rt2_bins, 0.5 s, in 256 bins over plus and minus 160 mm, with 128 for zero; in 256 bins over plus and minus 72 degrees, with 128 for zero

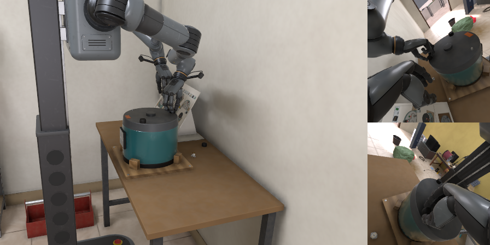R 402 68 238, 0 1 -100, -86 -50 0, 18, tips 17 29 123, 25 62 125, 6 64 125, -14 43 56. L 409 249 272, 0 0 -100, -17 99 0, 29, tips 17 -24 123, 26 -70 125, 6 -69 124, -13 -40 67. Base. Camera -116 -1300 682, 36 87 -33, 93 -37 5

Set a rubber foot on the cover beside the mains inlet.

0 127 128 128 128 129 49 248 127 131 127 127 127 127 128 126 127 128 128 128 128 128 128 128 128 128 177 128 128 128 128 128 128 128 128 128 128 128 128 128 128 128
